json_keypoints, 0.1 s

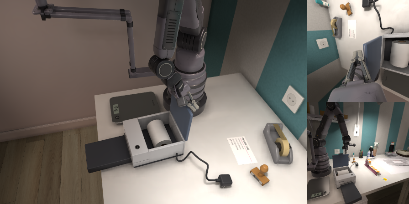R 254 -58 974, 7 55 -83, 26 -81 -52, 0. Camera 776 -284 1525, -71 12 -69, 17 98 0
{"arm": {"points": [246.0, -124.3, 1073.5, 251.6, -49.6, 979.2, 256.7, -65.9, 968.7]}}

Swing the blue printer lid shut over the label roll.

{"arm": {"points": [244.8, -174.6, 1068.7, 252.7, -97.5, 976.4, 257.2, -113.7, 965.5]}}
